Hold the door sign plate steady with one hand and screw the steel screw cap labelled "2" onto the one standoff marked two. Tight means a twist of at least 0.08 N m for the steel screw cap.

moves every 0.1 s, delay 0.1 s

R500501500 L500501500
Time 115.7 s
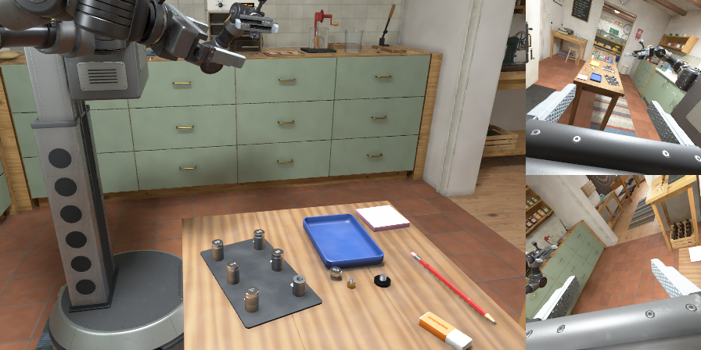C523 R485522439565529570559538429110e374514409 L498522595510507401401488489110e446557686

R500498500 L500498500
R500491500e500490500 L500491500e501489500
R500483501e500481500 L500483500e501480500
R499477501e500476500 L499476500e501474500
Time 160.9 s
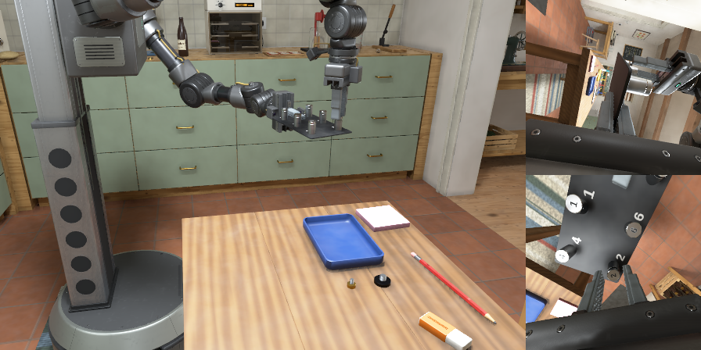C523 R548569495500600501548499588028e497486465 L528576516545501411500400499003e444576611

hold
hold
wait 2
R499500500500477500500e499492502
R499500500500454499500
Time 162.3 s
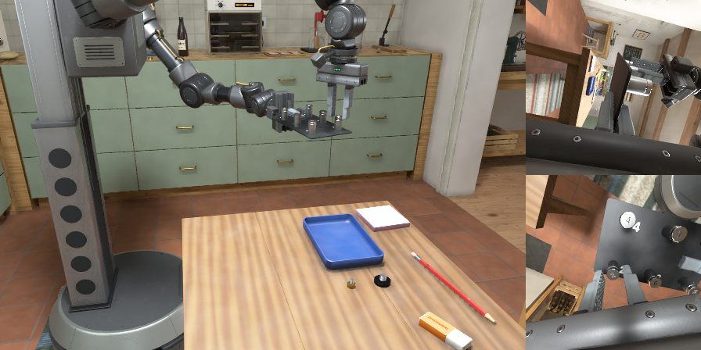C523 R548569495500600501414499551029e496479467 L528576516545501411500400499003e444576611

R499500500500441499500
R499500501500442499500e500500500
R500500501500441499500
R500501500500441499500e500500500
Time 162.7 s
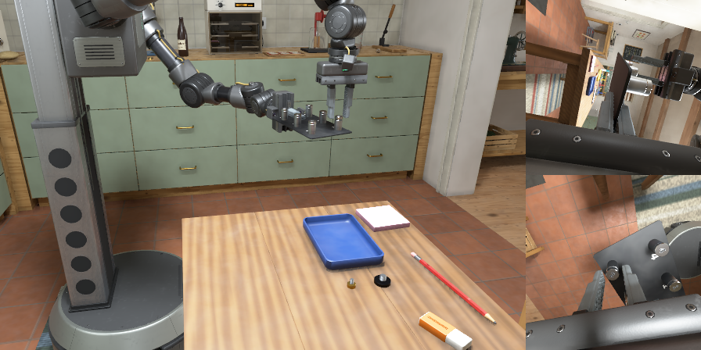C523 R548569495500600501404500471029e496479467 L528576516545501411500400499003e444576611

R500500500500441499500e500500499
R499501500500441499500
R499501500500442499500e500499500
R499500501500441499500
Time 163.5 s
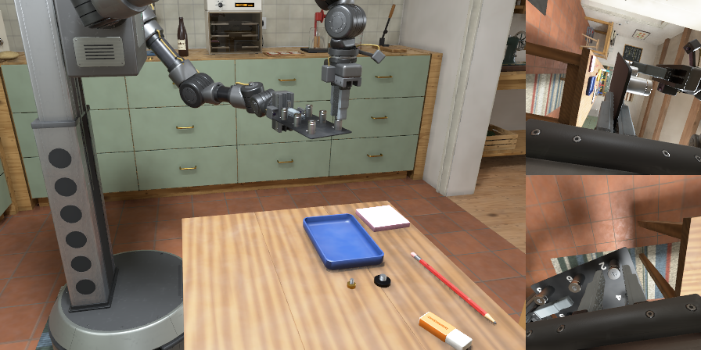C523 R548569495500600501538501408029e496480467 L528576516545501411500400499003e444576611

R499500500500441499500
R500500500500441499500e500499500
R499501500500441499500
R499501500500445500472e500501500
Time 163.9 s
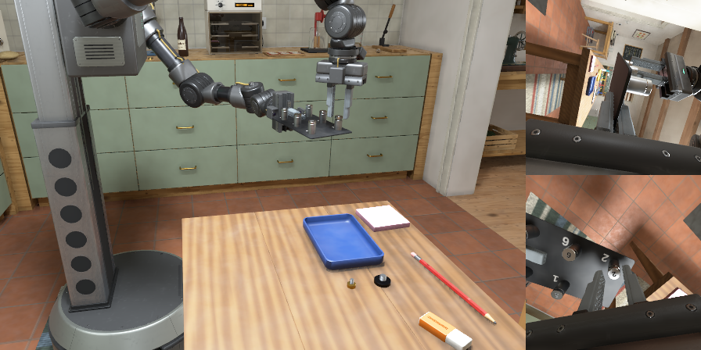C523 R548569495500600501594500466029e496479467 L528576516545501411500400499003e444576611

R499500501500464500500
R500500501500484500500
hold
hold
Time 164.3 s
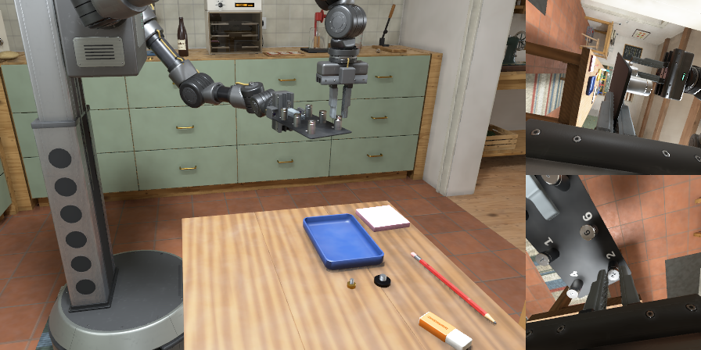C523 R548569495500600501598500519018e496480467 L528576516545501411500400499003e444576611

R499501500
hold
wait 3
R499500500500523500500
R499500500500546500500
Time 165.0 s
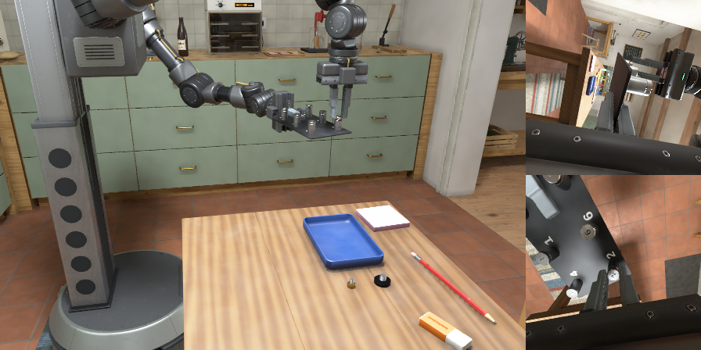C523 R548569495500600501598500519018e496480467 L528576516545501410500400499003e444576611

R499501500500558501500
R499501500500559501500
R499501500500559501500e500502499
R499500501500558501500
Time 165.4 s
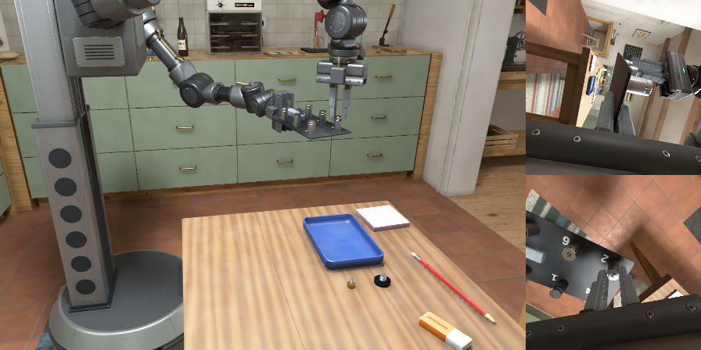C523 R548569495500600501586501450018e497484466 L528576515544501410500400499003e444576611

R499500501500558501500e500497501
R499500501500558501500e500497501
R499500500500560501500e500497501
R498501501500559501500e500499500
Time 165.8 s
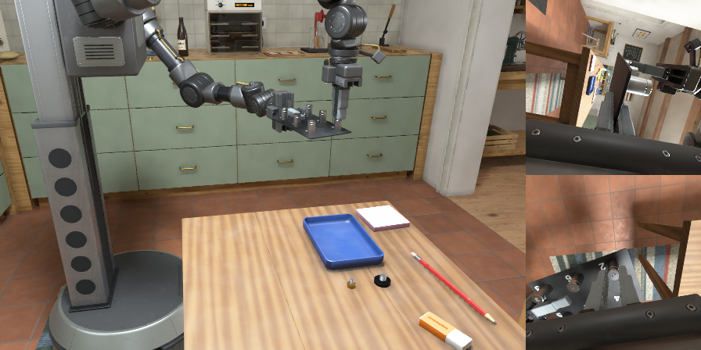C523 R549569495500600502521501402018e497484466 L528576516544501410500400499003e444576612

R499501501500559501500e499497500
R499501501500558501500e500497502
R499500501500558501500
R499500501500559501500e499498499
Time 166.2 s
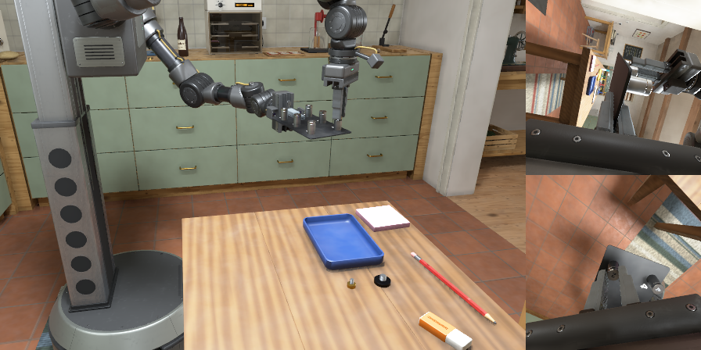C523 R549569495500600501442501418017e497484466 L528576516545501410500400499003e444576612

R498501500500560501500
R499500501500559501500e500498501
R499501501500559501500e500499501
R499500501500559501500e499495501
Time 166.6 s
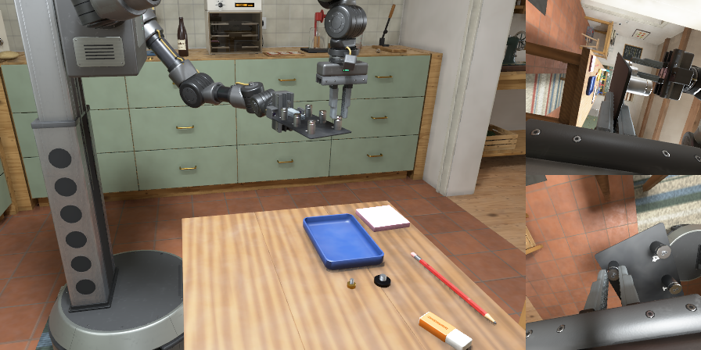C523 R548569495500600501401500487018e497484465 L528576516545501411500400499003e444576612

R499501501500559501500
R499500501500559501500e500498501
R499501500500559501500e499497500
R499500500500559500500e499495500
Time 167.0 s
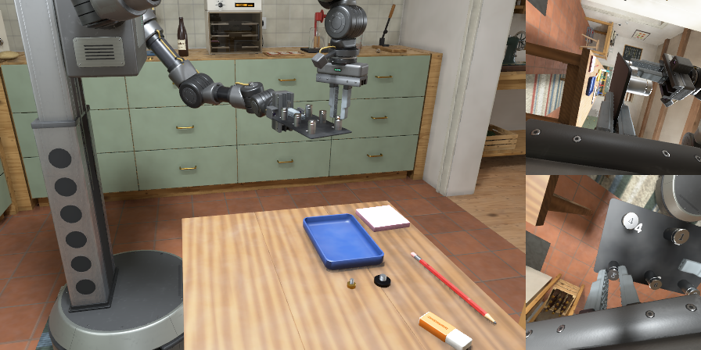C523 R548569495500600501424499565018e497484466 L528576516545501411500400499003e444576611

R499501501500559501500e499499499
R499500501500559501500e499498499
R499501500500559501500
R499501500500555500515
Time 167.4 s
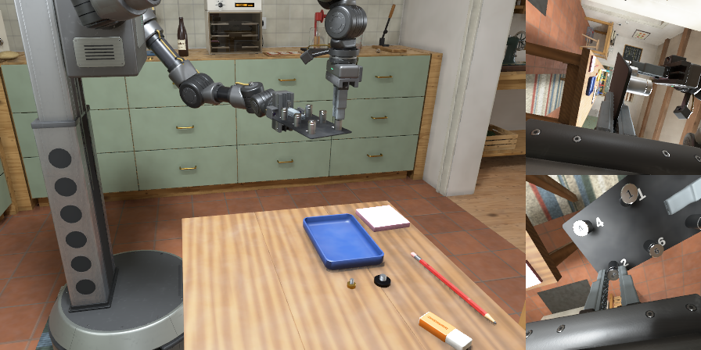C523 R548569495500600501497499600018e497484466 L528576516545501411500400499003e444576611

R499501500500537500511
R500500500500516500500
hold
hold
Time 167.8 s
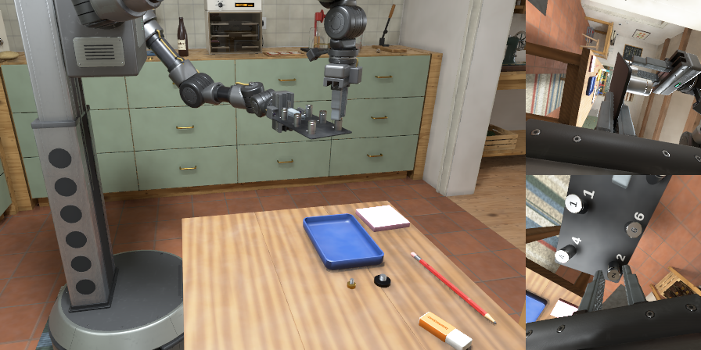C523 R548569495500600501549499587029e497487465 L528576515545501411500400499003e444576611

hold
hold
hold
hold
R499500501500477500500e498491501
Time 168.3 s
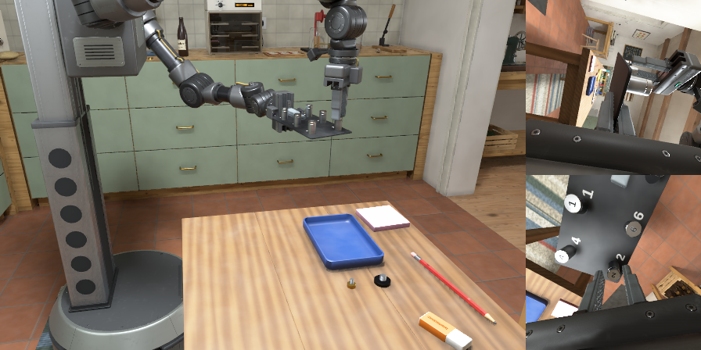C523 R548569495500600501549499587029e497487465 L528576516545501411500400499003e444576611

R499500501500454499500
R499500501500443499500
R499500500500442499500e499488504
R499501500500441500500
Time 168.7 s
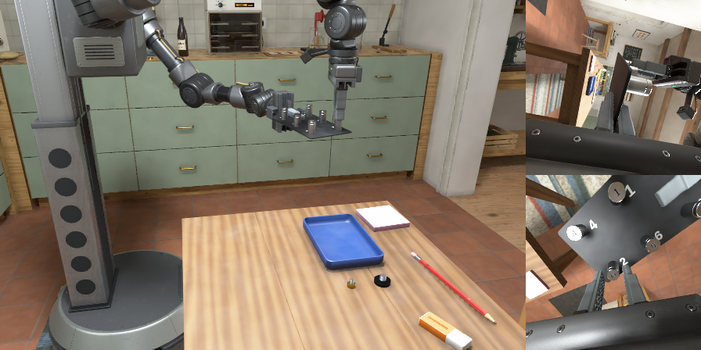C523 R548569495500600501490499600029e497484466 L528576516545501411500400499003e444576611

R500500500500441499500
R499500500500441499500
R499500500500442499500e499496500
R499501500500441499500
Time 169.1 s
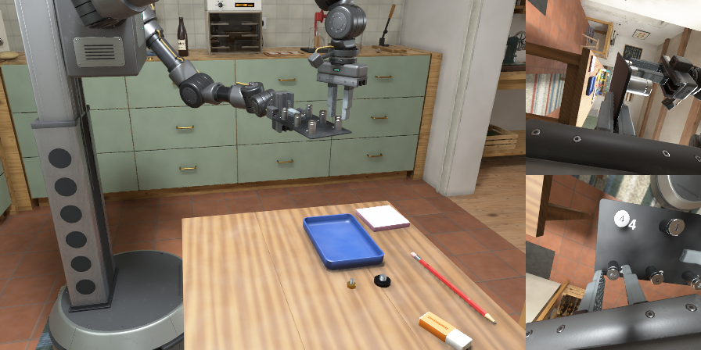C523 R548569495500600501420499560029e496480467 L528576516545501411500400499003e444576611

R500501501500441499500e500501499
R500500501500442499500
R499500500500442499500e500499500
R499500500500442499500
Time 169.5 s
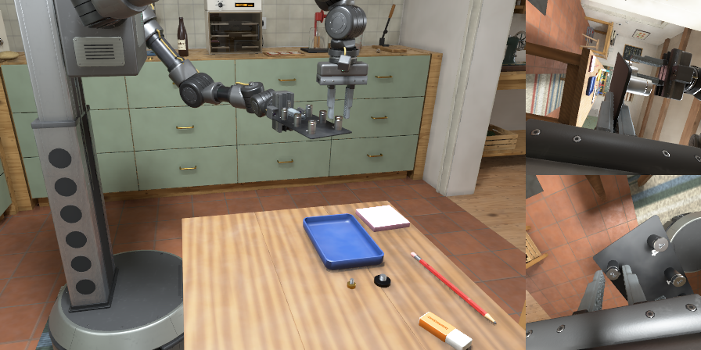C523 R548569495500600501402500481029e496480467 L528576516545501411500400499003e444576611

R499501500500441499500e500500500
R499500501500441499500e500500500
R499501500500441499500
R500500500500441499500e500499500
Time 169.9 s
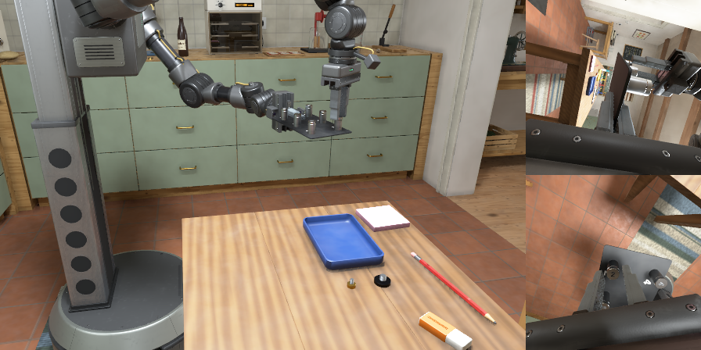C523 R548569495500600501449501414029e496480467 L528576516545501411500400499003e444576611

R499500501500442499500
R499500501500442499500e500501499
R499500500500442499500
R500501500500441499500e500500500
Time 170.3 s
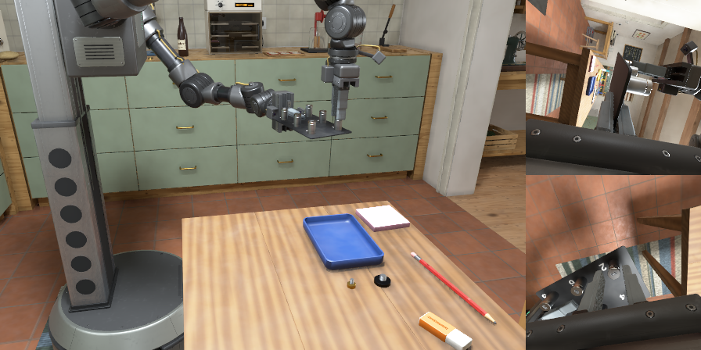C523 R548569495500600501528501404029e496480467 L528576516545501411500400499003e444576611

R499501500500441499500e500499500
R499501500500441499500e500499500
R499500500500442499500e500499500
R499500501500441499500e500500500
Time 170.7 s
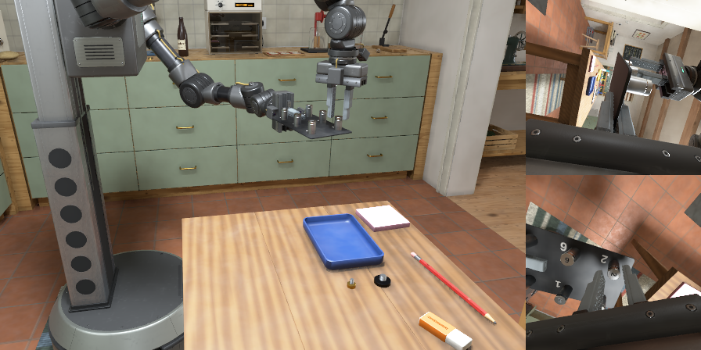C523 R548569495500600501590500456029e496480467 L528576516545501411500400499003e444576611

R499500501500445500472
R499500500500464500500
R500500500500484500500
hold
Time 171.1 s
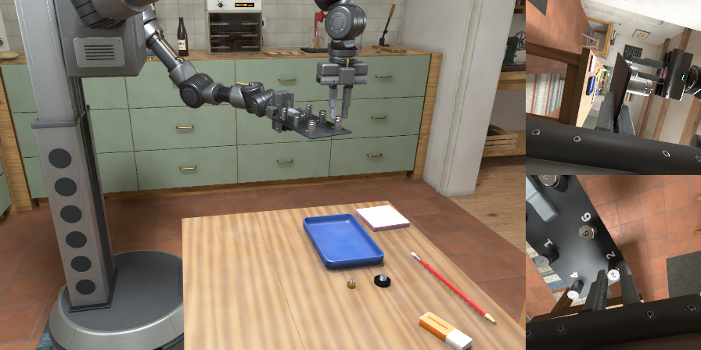C523 R548569495500600501598500518018e496479468 L528576516545501410500400499003e444576611

hold
hold
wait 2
R499500501500523500500
R499500500500546500500
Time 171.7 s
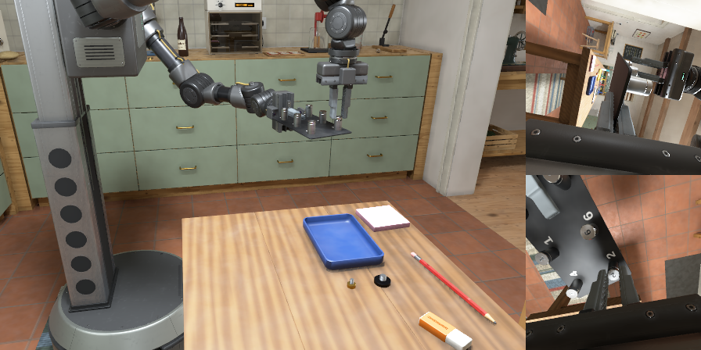C523 R548569495500600501598500519018e496479468 L528576516544501410500400499003e444576611

R499501500500558501500
R499501500500559501500
R500501500500558501500e500505497
R499501501500559501500
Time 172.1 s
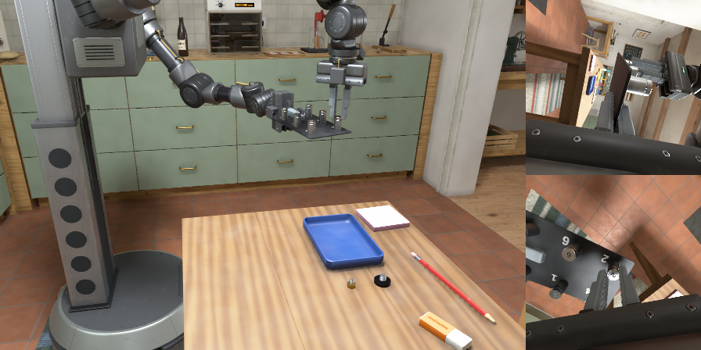C523 R548569495500600501587501450018e497483466 L528576516544501410500400499003e444576612

R499500501500559501500e500499500
R498501501500559501500e499496500
R499500500500558501500e499496500
R499501501500559501500
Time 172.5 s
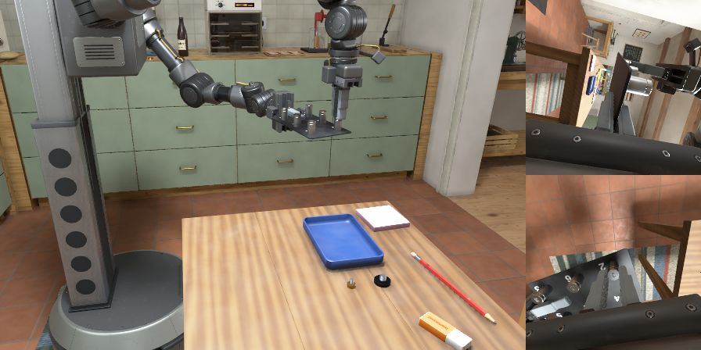C523 R549569495500600502521502402018e497484466 L528576516544501410500400499003e444576612

R499501501500559501500e500500500
R499501501500559501500e499495501
R499500501500559501500
R498500501500558501500e500497501
